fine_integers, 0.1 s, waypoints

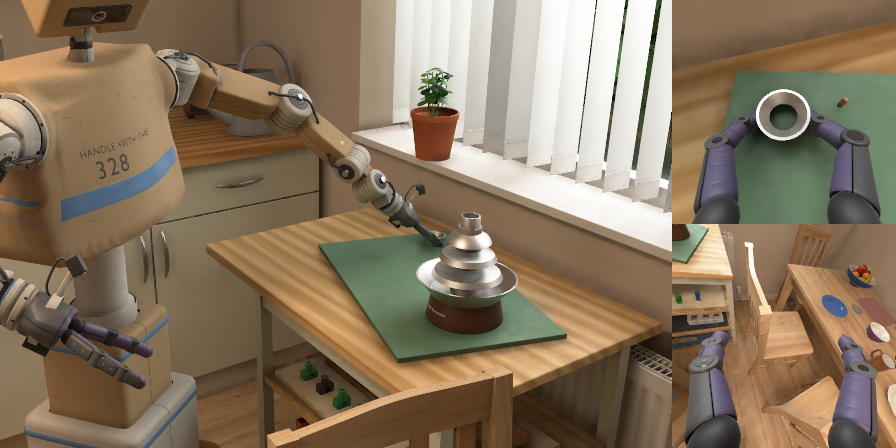R 359 -422 261, 82 28 -50, 46 -84 28, 126, tips 0 -74 146, 0 74 147. L 512 672 30, 59 46 -67, 62 -78 1, 40, tips 0 28 145, 0 -29 146. Base. Camera 857 -1149 776, -29 89 -36, 95 32 1
35863,-42194,26147,-25722,-8890,-15663,12610,0,-7438,14612,0,7363,14674,51246,67231,2975,-25044,-8762,-11190,3990,0,2797,14529,0,-2853,14627,0,0,0

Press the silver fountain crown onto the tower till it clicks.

35841,-42209,26153,-25715,-8892,-15680,12610,0,-7436,14613,0,7360,14675,51249,67223,2984,-25132,-8673,-11143,2490,0,-249,13197,0,1643,12314,11,-18,-13
